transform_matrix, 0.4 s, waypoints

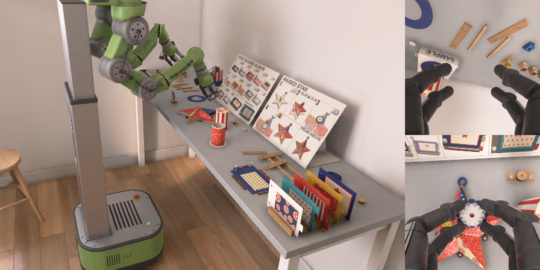R 515 -63 129, 43 13 -89, 5 -99 -12, 18, tips 19 -16 145, 18 17 145, -18 18 146, -18 -19 146. L 494 382 185, 52 23 -82, -45 89 -4, 56, tips 18 36 147, 18 -36 147, -18 -35 147, -18 36 147. Base. Camera -256 -1632 763, 38 81 -44, 91 -41 4
right matrix: 0.902 0.046 0.430 0.515 -0.012 -0.991 0.131 -0.063 0.432 -0.123 -0.893 0.129; gripper: 0.018; thumb: 0.019 -0.016 0.145; index: 0.018 0.017 0.145; middle: -0.018 0.018 0.146; ring: -0.018 -0.019 0.146
left matrix: -0.726 -0.450 0.521 0.494 -0.391 0.892 0.225 0.382 -0.566 -0.040 -0.823 0.185; gripper: 0.056; thumb: 0.018 0.036 0.147; index: 0.018 -0.036 0.147; middle: -0.018 -0.035 0.147; ring: -0.018 0.036 0.147
base: 0.000 0.000 0.000

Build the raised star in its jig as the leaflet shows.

right matrix: 0.998 0.036 0.053 0.454 0.035 -0.999 0.028 -0.020 0.054 -0.026 -0.998 0.096; gripper: 0.003; thumb: 0.019 -0.012 0.144; index: 0.018 0.007 0.143; middle: -0.018 0.009 0.143; ring: -0.018 -0.008 0.142
left matrix: -0.726 -0.449 0.521 0.495 -0.391 0.892 0.225 0.382 -0.566 -0.040 -0.823 0.184
